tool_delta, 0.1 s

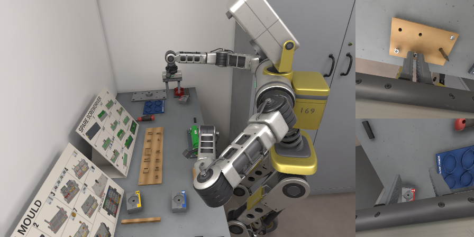R -66 606 1298, 0 100 0, -100 0 -3, 54. L 75 729 730, 0 100 0, -3 0 100, 8. Base. Camera 758, -4 52 85, 100 7 0

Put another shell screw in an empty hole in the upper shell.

L500500500500500500499 B500500500
